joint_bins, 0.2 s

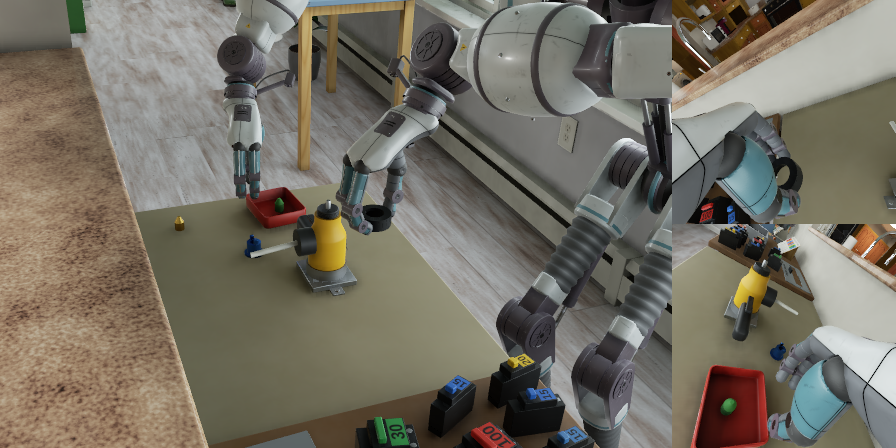R joints -6 119 -10 105 5 24 74, 589 -488 77, 3 4 -100, 62 78 5, 46, tips 21 24 153, 34 90 154, 9 91 154. L joints 134 27 -107 120 59 -81 103, 655 -43 232, 0 1 -100, -100 -7 0, 42, tips 21 -24 153, 30 -87 154, 6 -86 155. Torso joints 405. Base. Camera 1365 725 813, -55 -67 -50, -78 63 3

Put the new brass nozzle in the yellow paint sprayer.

104 132 151 104 135 137 133 98 128 128 128 128 128 128 128 128 128 128 128 128 128 128 128 128 57 128 128 128 128 128 128 128 128 128 128 128 128 128
